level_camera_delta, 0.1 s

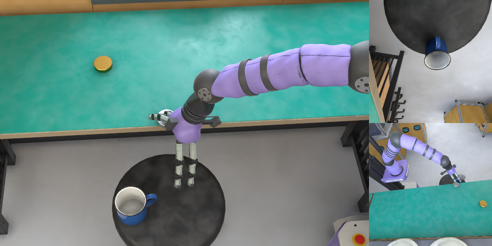R -20 1168 644, -37 92 -15, 34 -2 -94, 126, tips 18 -100 128, 18 102 129, -18 102 129, -18 -102 129. Camera 1966, 1 85 53, 100 -2 0

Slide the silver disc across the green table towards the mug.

R500487500498500500500t501502502i500500500m500500500r500500500
